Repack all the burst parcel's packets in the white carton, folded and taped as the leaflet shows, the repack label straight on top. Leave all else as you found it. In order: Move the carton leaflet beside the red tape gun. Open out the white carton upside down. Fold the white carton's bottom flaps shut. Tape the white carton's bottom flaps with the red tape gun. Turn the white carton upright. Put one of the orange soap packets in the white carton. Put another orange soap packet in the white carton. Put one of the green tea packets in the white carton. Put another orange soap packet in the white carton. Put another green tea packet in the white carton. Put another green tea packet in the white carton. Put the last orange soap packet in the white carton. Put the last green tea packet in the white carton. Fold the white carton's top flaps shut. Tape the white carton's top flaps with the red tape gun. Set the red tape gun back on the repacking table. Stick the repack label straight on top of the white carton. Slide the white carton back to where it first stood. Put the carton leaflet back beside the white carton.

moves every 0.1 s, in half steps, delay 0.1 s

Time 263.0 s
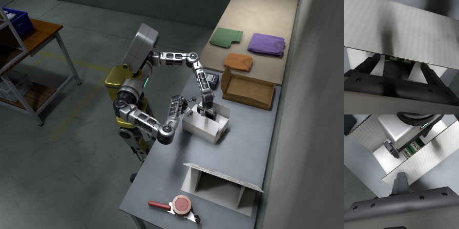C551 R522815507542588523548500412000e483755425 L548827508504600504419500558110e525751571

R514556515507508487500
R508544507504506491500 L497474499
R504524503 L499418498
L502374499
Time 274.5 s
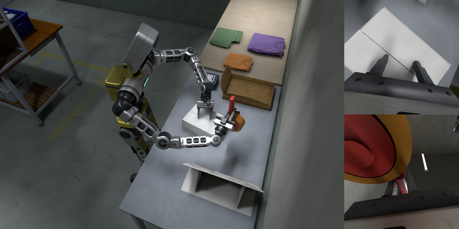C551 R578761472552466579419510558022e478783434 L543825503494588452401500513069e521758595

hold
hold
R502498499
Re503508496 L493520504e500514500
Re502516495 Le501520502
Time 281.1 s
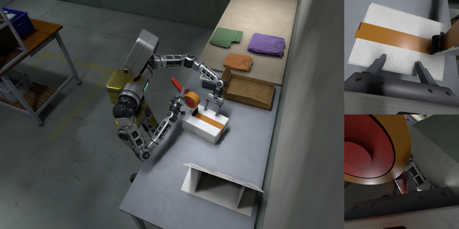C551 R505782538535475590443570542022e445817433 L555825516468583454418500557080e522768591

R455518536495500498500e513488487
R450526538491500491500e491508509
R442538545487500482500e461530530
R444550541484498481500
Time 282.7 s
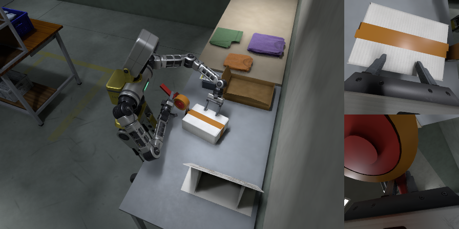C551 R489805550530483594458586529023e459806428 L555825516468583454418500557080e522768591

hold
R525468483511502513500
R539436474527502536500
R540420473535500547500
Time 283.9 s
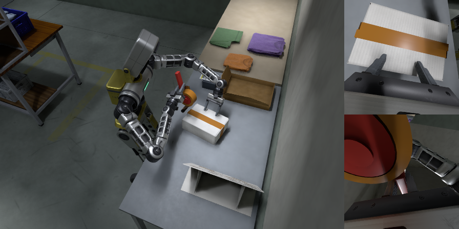C551 R507765527543484589418535546022e464776409 L555825516468583454418500557080e522768591

R472518389452484515500 L501484502
R465540376447484515500e368412432 L504454512501500493497
R460548370445484516500 L510424529498498483500
R456550368444484517500 L521430561496492470492
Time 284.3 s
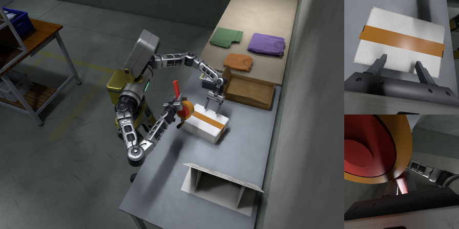C551 R499771501532523592410537522022e438755393 L556816519473585455418504557077e521763596

R455552368445484516500 L532454591495488458500e456468609
R449554371450484516500 L538472613492486448492e437478621
R443554372452484515500 L541474618492486444500e422486617
R440554371453484514500 L541472618492484444491e410490607
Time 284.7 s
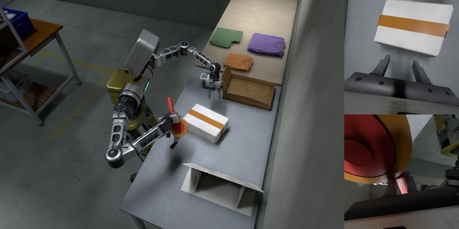C551 R490780477519553582405531502022e422752392 L563808538504586450419532549061e513759615

R440554371453486514500 L541470618491484446500
R438554370453486514500 L539470619493486445492
R437552368453486514500 L539468619493486445500
R437552368454486516500 L539468619492484444492
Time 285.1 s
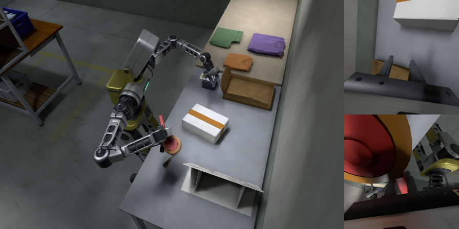C551 R476791450505578562403520484022e407754393 L571802563544573448435566538044e493757635

R440552367456484515500 L538466622492484444500
R448552365462480512500 L529472595494488456500
R459552364470474508500e487506506 L515486548
R473554364479468504500e503506501
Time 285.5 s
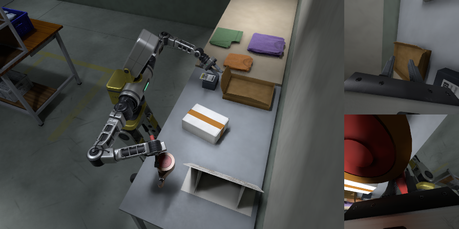C551 R465801423492592539406505468022e398755395 L578795585571550451459586529036e476755644

R483556363487462502500
R489556365492458502500
R491556366494456501500
R499558369494454501500
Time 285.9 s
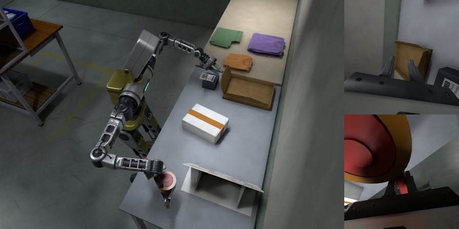C551 R462813395481594530419502442022e401756395 L578795586571550451459586529036e475756644

R514562375496448500500e577500484
R534566389495438498500e601500488 Le502494499
R555570408495430498500e617504493
R559576430493436499500e611520503
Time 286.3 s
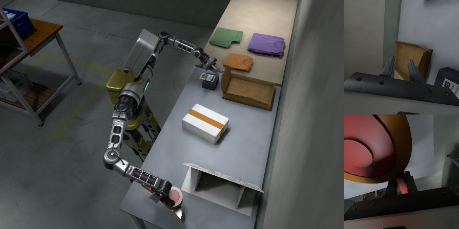C551 R467826371471594520449502414022e417756392 L578795585571550451459586529036e475755644

R546586453495454498500
R524586472496474500500
R509576487 L498498501499500498500
R500554496497496499500
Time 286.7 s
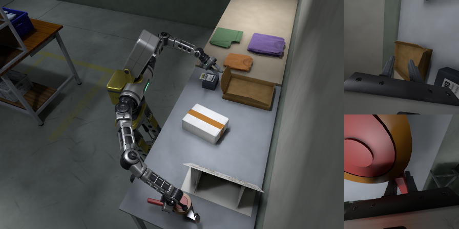C551 R475846362466594509476500403022e440764394 L578795585571550450459587529036e475756644

R499528498
R499512498499500498528 L500500500
hold
hold
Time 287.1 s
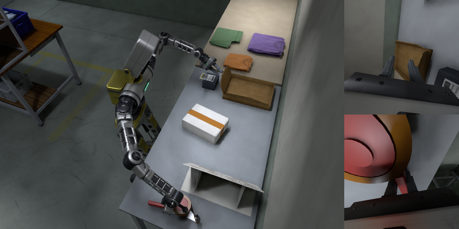C551 R475849362467594508477500403049e441766395 L578795586571550450459587528036e475756644

hold
hold
hold
R501448502
R499402507499500498506
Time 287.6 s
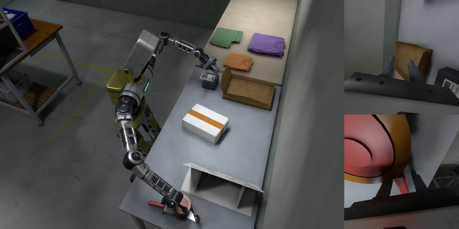C551 R475849362467594508477500403050e441766395 L578795586571550450459587528036e475756644

R496408533496498493500
R493440562496496488500
R494458581495496485507
R494468601492496479500
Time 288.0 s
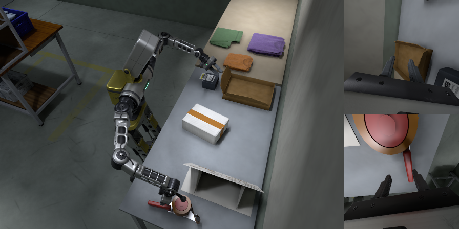C551 R474830373475597504479498402063e422757392 L578795585571550450459587528036e475756644

R497474615490496476508
R504474625488494472500
R515472629488494470509
R522470630488494472500
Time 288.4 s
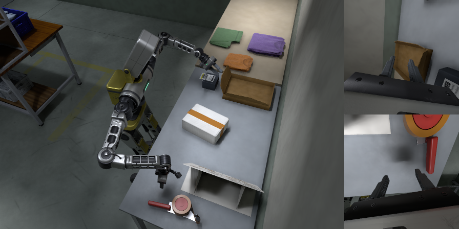C551 R475825396492600495482494402080e410756393 L578795586571550450459587528036e475756644

R528468629493494477510
R541464627498492483500e555490490
R552464624504492491510e594482491 Le502494499
R565464617508494498500e622478498
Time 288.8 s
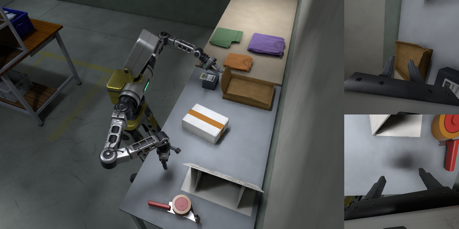C551 R482818423508599490486492401100e413755392 L578795586571550450459587528036e475755644

R574464608510494502510e632478510
R587462598512494501500
R587466582510494502500
R554480547507496501500
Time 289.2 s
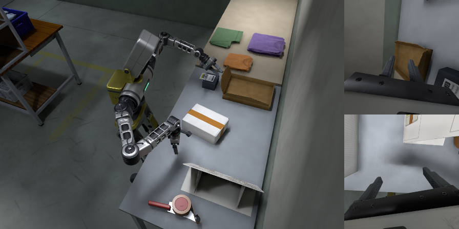C551 R501809447507600498490499400110e447750396 L578795586571550450459587528036e475756644

R519494515
hold
R499500498500500500500
hold
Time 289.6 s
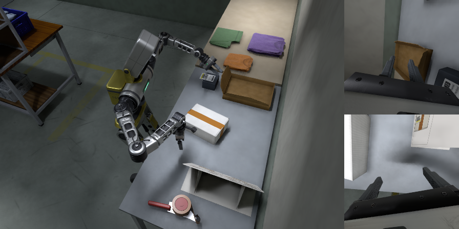C551 R503808449507600500491500400110e450749397 L578795586571550450459587528036e475756644

R500500500
B498500502
B489500512
B474499528
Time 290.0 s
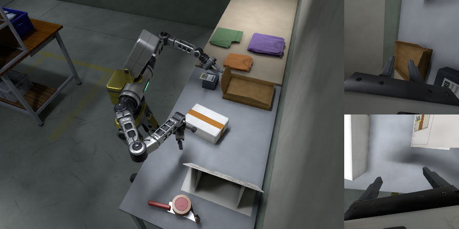C551 R503808450507600500492500400110e450749398 L576795588572550451459587528036e472756645

L494498505 B459498544
R496496504 B451498553
B451498554
B458498546
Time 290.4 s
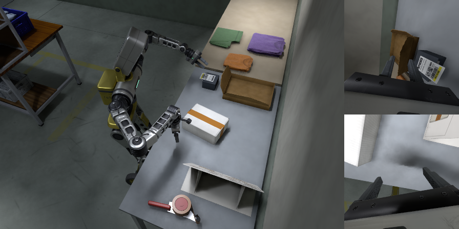C551 R494808467507600500507500400110e449749407 L546795614578550462455587522036e435756654

B472499531
R503502496
R504504496 L507504496
hold
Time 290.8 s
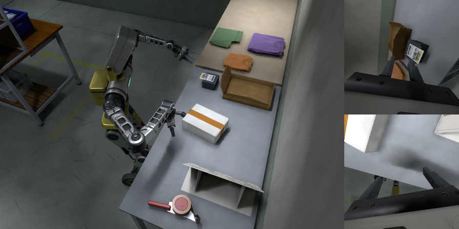C551 R490808472507600501512500401110e448749410 L534795621580550466454587519036e420756656

hold
R496498502
hold
L502500499
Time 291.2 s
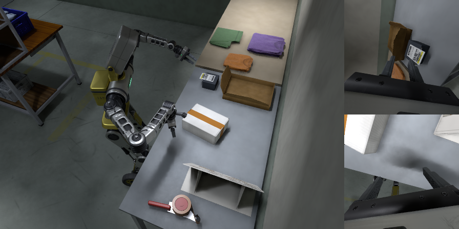C551 R490808472507600501512500401110e448749410 L534795621580550466454587519036e421756656

hold
hold
hold
L513538505
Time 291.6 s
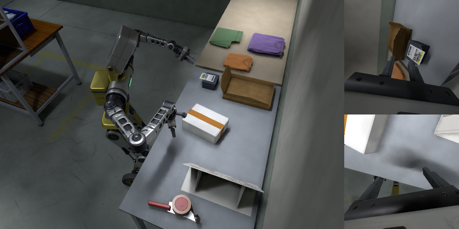C551 R490808472507600501512500401110e448749410 L534795621580550467454587519036e421756656

L527578509
L534596510
L532594511
L530592512
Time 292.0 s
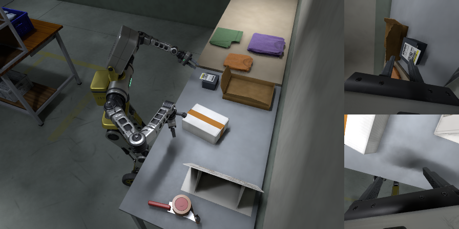C551 R490808472507600501512500401110e448749410 L540811622580550466454587519036e428759655

L530586512
L520554508
L506518504
hold
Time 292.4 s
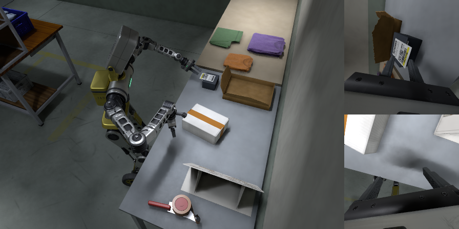C551 R490808472507600501512500401110e448749410 L545825624580550466454587519036e435769652

L498500501
hold
L500502500
L504512498
L507524496500502500500
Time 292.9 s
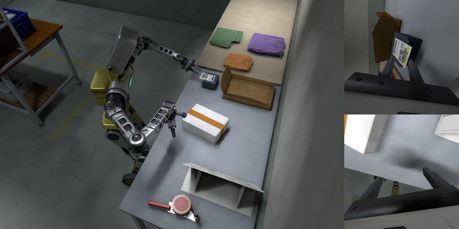C551 R490808472507600501512500401110e448749410 L545826624580550467454587519036e435769652

L509530496
L513528494e512532488
L528516488e521530483
L539506483
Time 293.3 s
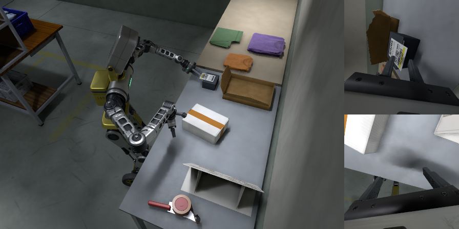C551 R490808472507600501512500401110e448749410 L548831623580550466454587520036e437774650

L531496487
L515496495500500500464
hold
hold
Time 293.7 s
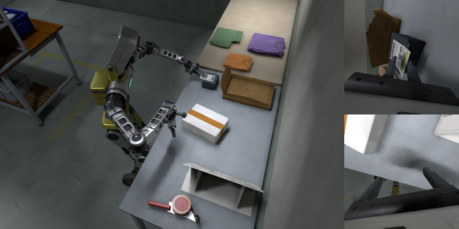C551 R490808472507600501512500401110e448749410 L553831621580550466454587520012e442777647

hold
hold
hold
L498490501
L495480503
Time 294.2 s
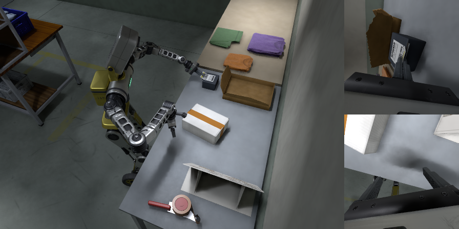C551 R490808472507600501512500401110e448749410 L553830621580550466454587519000e442777647

L487470504
L483460506
L482442509
L480424505
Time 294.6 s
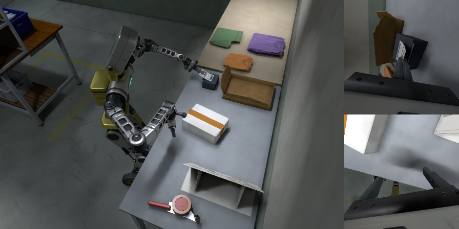C551 R490808472507600501512500401110e448749410 L550822622580550466454587520000e438770651

L479418481501502502500
L484422450501504502500
L494440411501506502500
L501460381501506502500e537486488
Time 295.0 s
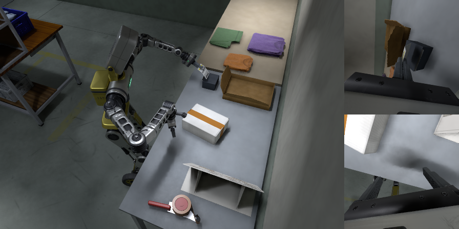C551 R490808472507600501512500401110e448749410 L546806613578551464454586522000e436762653

L507472365500506504500e551496481
L507478365501506502500e558510473
L507488365501508502500e566522463
L506490363501508502500e570522456
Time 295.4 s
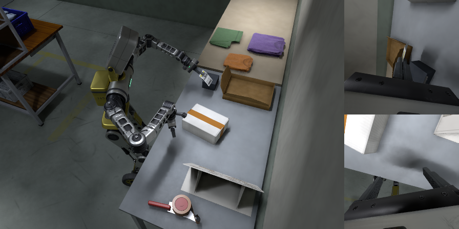C551 R490808472507600501512500401110e448750410 L548801587576552461454585525000e445762649

L506496363502508504500
L506500363502506504500
L504506364499506503500
L504510364501508502500
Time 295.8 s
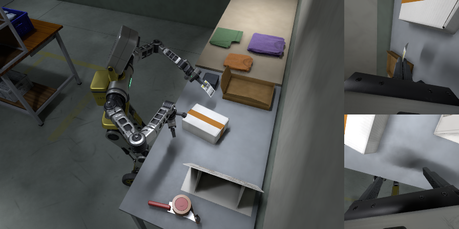C551 R490808472507600501512500401110e448749410 L549801553572555457453584528000e465769634

L505508366501508502500
L504504364502508504500
L504502364502508504500
L504502373501508502500e546500399
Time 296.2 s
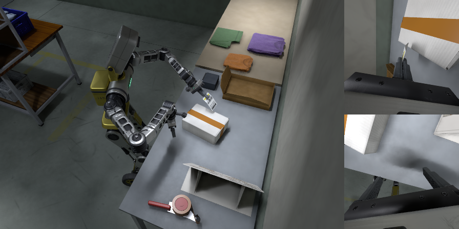C551 R490808472507600501512500401110e448749410 L550802524568557454453582532000e478773613

L501500421
L500500473
L501500502
hold
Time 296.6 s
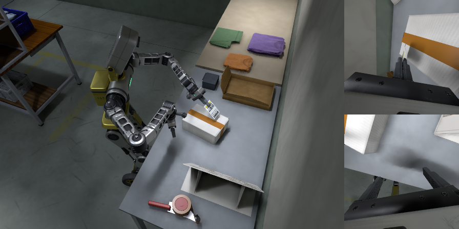C551 R490808472507600501512500401110e448749410 L550802514567557452453582533000e481772604

hold
hold
L496530504
L491560509
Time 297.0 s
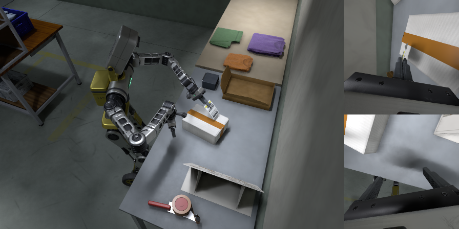C551 R490808472507600501512500401110e448749410 L550804514567557452453582533000e481774605

L484566512
L480552514
L479546512
L485542510
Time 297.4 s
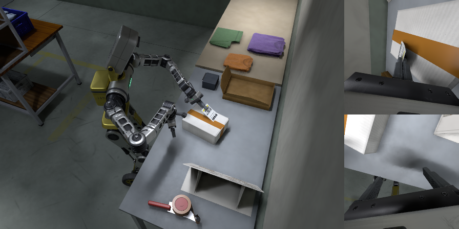C551 R490808472507600501512500401110e448749410 L547815516567557452453582533000e478779607

L491536509
L496528504
L498516501
L498506501
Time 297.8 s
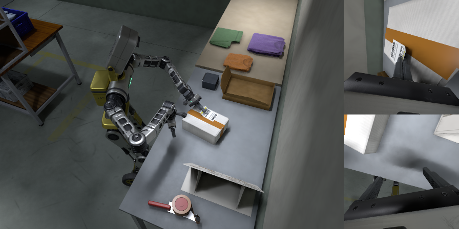C551 R490808472507600501512500401110e448749410 L545823518567557452453582533000e476784608

hold
hold
L500496500
L500494500501500502513
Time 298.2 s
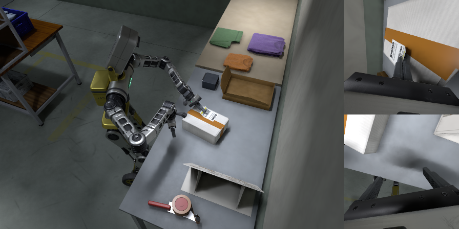C551 R490808472507600501512500401110e448749410 L545823518567557452453582533000e476784608

L500494500
hold
hold
L496498502
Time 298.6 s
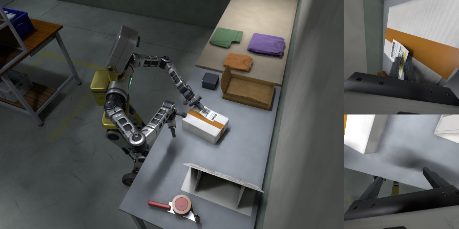C551 R490808472507600501512500401110e448749410 L545822518567558452453582533013e476783608

L486494512
L472488521
L466484526
L467486523
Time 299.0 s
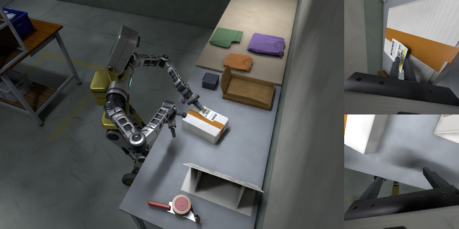C551 R490808472507600501512500401110e448749410 L541820521567558452453582533013e475783611

L479492512
L493498504
hold
hold
L524492486513500518487
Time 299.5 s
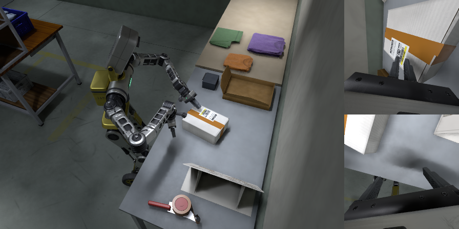C551 R490808472507600501512500401110e448749410 L537819523567558453453582533013e473783616

L547486470526500534500
L561494452522500531500
L566516449515500522500
L568524453512500516500
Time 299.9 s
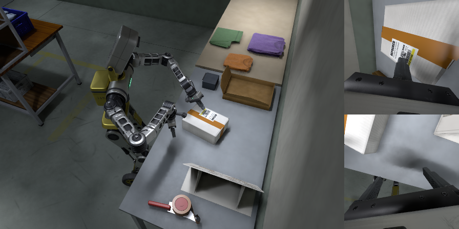C551 R490808472507600501512500401110e448749410 L546817517555574461440568543000e482773603

L565524455509500513500
L546524466507500510500
L522526485
L505520497
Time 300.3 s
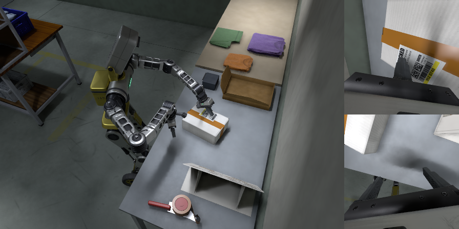C551 R490808472507600501512500401110e448749410 L558823508546582466433557547000e485772580

L501514502
L500502500
L500490500
L486486512
